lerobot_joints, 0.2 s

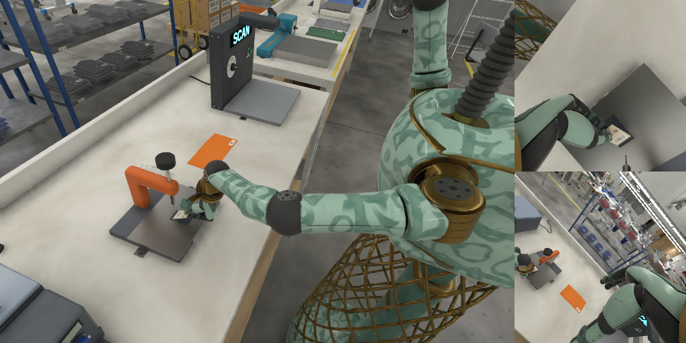R joints 157 9 85 48 112 110 -139, 344 -75 549, 0 0 -100, 100 0 0, 81, tips 13 -10 103, 18 89 104, 3 90 105. L joints 78 22 80 56 82 54 45, 556 149 57, 82 0 -58, 57 17 80, 0, tips 13 -35 105, 14 -44 105, 5 -37 58. Torso joints 776. Camera 257 555 659, 22 -71 -67, -93 -36 8
{"right_j1.pos": 157.3, "right_j2.pos": 9.3, "right_j3.pos": 85.5, "right_j4.pos": 47.6, "right_j5.pos": 112.2, "right_j6.pos": 110.1, "right_j7.pos": -139.0, "right_grip.pos": 100, "right_thumb_x.pos": 12.6, "right_thumb_y.pos": -10.3, "right_thumb_z.pos": 103.3, "right_index_x.pos": 17.8, "right_index_y.pos": 89.0, "right_index_z.pos": 104.3, "right_middle_x.pos": 3.4, "right_middle_y.pos": 89.6, "right_middle_z.pos": 105.3, "left_j1.pos": 78.3, "left_j2.pos": 21.5, "left_j3.pos": 80.3, "left_j4.pos": 55.6, "left_j5.pos": 81.8, "left_j6.pos": 54.1, "left_j7.pos": 45.1, "left_grip.pos": 0, "left_thumb_x.pos": 12.5, "left_thumb_y.pos": -35.0, "left_thumb_z.pos": 104.5, "left_index_x.pos": 14.1, "left_index_y.pos": -44.2, "left_index_z.pos": 105.4, "left_middle_x.pos": 5.1, "left_middle_y.pos": -36.7, "left_middle_z.pos": 57.7, "t1.pos": 776.0}

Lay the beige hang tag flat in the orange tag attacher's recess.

{"right_j1.pos": 157.3, "right_j2.pos": 9.4, "right_j3.pos": 85.5, "right_j4.pos": 47.6, "right_j5.pos": 112.2, "right_j6.pos": 110.1, "right_j7.pos": -139.0, "right_grip.pos": 100, "right_thumb_x.pos": 12.6, "right_thumb_y.pos": -10.3, "right_thumb_z.pos": 103.3, "right_index_x.pos": 17.8, "right_index_y.pos": 89.0, "right_index_z.pos": 104.3, "right_middle_x.pos": 3.4, "right_middle_y.pos": 89.6, "right_middle_z.pos": 105.3, "left_j1.pos": 77.0, "left_j2.pos": 18.4, "left_j3.pos": 81.2, "left_j4.pos": 48.9, "left_j5.pos": 83.7, "left_j6.pos": 53.7, "left_j7.pos": 40.1, "left_grip.pos": 0, "left_thumb_x.pos": 13.5, "left_thumb_y.pos": -40.0, "left_thumb_z.pos": 103.0, "left_index_x.pos": 14.8, "left_index_y.pos": -39.3, "left_index_z.pos": 103.7, "left_middle_x.pos": 5.0, "left_middle_y.pos": -36.7, "left_middle_z.pos": 57.5, "t1.pos": 776.0}
